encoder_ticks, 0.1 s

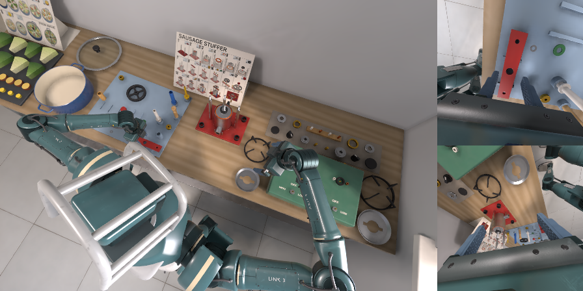R joints 126 57 -112 107 -56 72 -44, 441 -186 325, 10 41 -91, -100 2 -10, 110. L joints 92 99 -117 136 -109 74 -37, 249 371 74, 0 1 -100, 97 23 0, 48. Torso joints 449. Base. Camera 135 -178 1081, 30 20 -93, 60 -80 2
3487,2691,777,3264,1409,2866,1543,110,3095,3177,719,3597,809,2886,1629,48,449,0,0,2048

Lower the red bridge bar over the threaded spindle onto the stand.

3487,2691,777,3264,1409,2866,1543,110,3090,3174,713,3595,801,2876,1633,48,449,0,0,2048
